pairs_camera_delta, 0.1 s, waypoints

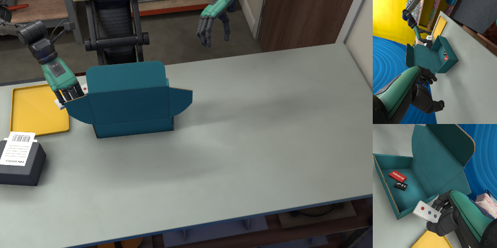R -344 -92 1232, 4 53 85, 63 65 -43, 35, tips 15 20 124, 21 69 126, 4 70 125, -12 70 122, -28 65 109. L 93 -263 1245, 19 89 41, 93 -29 20, 54, tips 15 -12 125, 21 -82 125, 4 -82 125, -13 -83 122, -28 -85 109. Base. Camera 1885, 1 -57 -82

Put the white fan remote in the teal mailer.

R: position x=+43 y=+2 z=+0 rotation rx=+0.0 ry=-5.0 rz=-8.1 grip=-15 thumb thumb_x=+0 thumb_y=+9 thumb_z=-1 index index_x=-1 index_y=-7 index_z=-2 middle middle_x=-1 middle_y=-2 middle_z=-1 ring ring_x=+1 ring_y=-1 ring_z=+0 little little_x=+0 little_y=+0 little_z=+0 | L: position x=+0 y=-1 z=+1 rotation rx=+0.2 ry=+0.0 rz=+0.1 thumb thumb_x=+0 thumb_y=+0 thumb_z=+0 index index_x=+0 index_y=+0 index_z=+0 middle middle_x=+0 middle_y=+1 middle_z=+0 ring ring_x=+0 ring_y=-1 ring_z=+0 little little_x=+0 little_y=+0 little_z=+0 | base forward=+0 left=+0 turn_left=+0.0
